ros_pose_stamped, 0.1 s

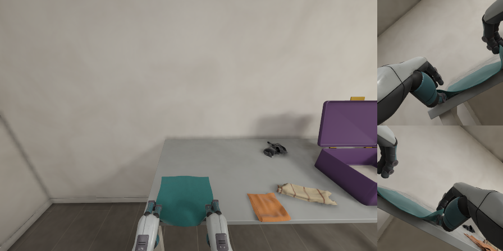R 593 -87 837, 82 0 -57, 57 0 82, 11, tips 23 46 150, 30 74 152, 6 81 153. L 589 128 838, 82 1 -57, -57 0 -82, 26, tips 22 -35 153, 30 -80 155, 6 -82 154. Base. Head 0 24. Camera 238 0 1392, 91 0 -41, 0 -100 0
right_pose: {position: {x: 0.5934, y: -0.0874, z: 0.8365}, orientation: {x: 0.627, y: 0.627, z: 0.329, w: 0.326}}
right_gripper: {position: 0.0107}
right_thumb: {thumb_x: 0.0228, thumb_y: 0.0463, thumb_z: 0.1496}
right_index: {index_x: 0.0299, index_y: 0.0742, index_z: 0.1519}
right_middle: {middle_x: 0.0057, middle_y: 0.0806, middle_z: 0.1527}
left_pose: {position: {x: 0.5895, y: 0.1275, z: 0.8382}, orientation: {x: -0.628, y: 0.625, z: -0.325, w: 0.331}}
left_gripper: {position: 0.0263}
left_thumb: {thumb_x: 0.0218, thumb_y: -0.0346, thumb_z: 0.1530}
left_index: {index_x: 0.0299, index_y: -0.0803, index_z: 0.1546}
left_middle: {middle_x: 0.0060, middle_y: -0.0823, middle_z: 0.1545}
base: {forward: 0.0000, left: 0.0000, turn_left: 0.000}
head: {pan: 0.000, tilt: 0.420}

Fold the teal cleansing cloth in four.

right_pose: {position: {x: 0.5935, y: -0.0871, z: 0.8350}, orientation: {x: 0.626, y: 0.627, z: 0.329, w: 0.326}}
right_gripper: {position: 0.0037}
right_thumb: {thumb_x: 0.0222, thumb_y: 0.0447, thumb_z: 0.1497}
right_index: {index_x: 0.0299, index_y: 0.0749, index_z: 0.1525}
right_middle: {middle_x: 0.0057, middle_y: 0.0796, middle_z: 0.1532}
left_pose: {position: {x: 0.5892, y: 0.1275, z: 0.8370}, orientation: {x: -0.628, y: 0.625, z: -0.325, w: 0.331}}
left_gripper: {position: 0.0196}
left_thumb: {thumb_x: 0.0218, thumb_y: -0.0375, thumb_z: 0.1530}
left_index: {index_x: 0.0298, index_y: -0.0760, index_z: 0.1547}
left_middle: {middle_x: 0.0060, middle_y: -0.0774, middle_z: 0.1545}
base: {forward: 0.0000, left: -0.0001, turn_left: 0.000}
